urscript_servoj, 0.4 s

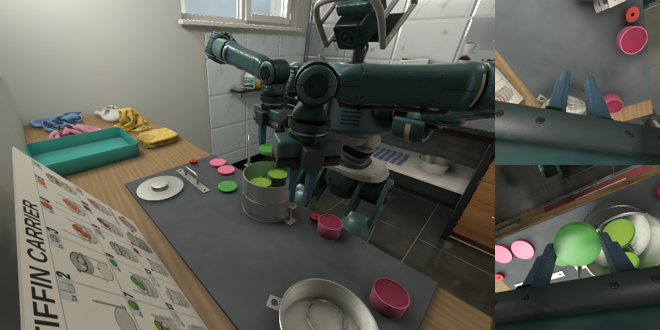R joints 119 27 -103 118 -67 80 -87, 342 -61 158, 0 -1 -100, 14 99 -1, 62. L joints 112 35 -104 91 -71 89 -72, 488 157 171, 0 -1 -100, -81 59 0, 22. Torso joints 345. Base. Camera 815 368 433, -59 -66 -47, -75 66 1
servoj([2.0720, 0.4771, -1.7965, 2.0583, -1.1664, 1.3945, -1.5127]) # right
rq_move(111) # right
servoj([1.9623, 0.6042, -1.8110, 1.5878, -1.2446, 1.5544, -1.2569]) # left
rq_move(204) # left
set_torso([0.345])
set_base([0.000, 0.000, 0.0000])

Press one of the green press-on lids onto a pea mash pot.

servoj([2.0017, 0.2721, -1.7653, 1.8383, -1.1904, 1.4030, -1.6480]) # right
rq_move(133) # right
servoj([1.9811, 0.6950, -1.8402, 1.5251, -1.2567, 1.5842, -1.0939]) # left
set_base([0.000, 0.000, -0.0001])
